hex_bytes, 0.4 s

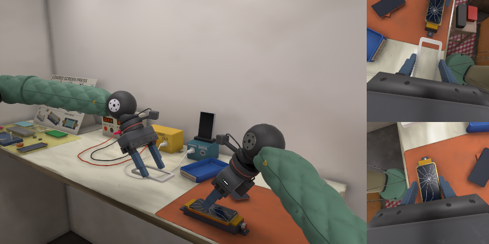R 77 377 668, -46 82 34, 59 0 81, 53. L -88 347 786, 45 83 -33, -59 0 -81, 58. Camera 1297, 0 25 97, 100 0 0

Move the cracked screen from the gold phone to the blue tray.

8018048378097F680684357A8046558018007FF904
